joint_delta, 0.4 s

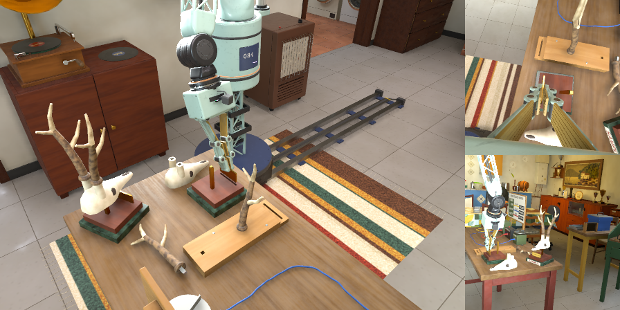R joints 47 55 96 46 21 -91, 711 -596 100, 34 1 -94, 4 -100 0, 3. Torso joints 244. Camera 1366 -1094 746, -63 50 -60, 63 78 -1

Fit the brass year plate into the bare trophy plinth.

R500504499505498494498
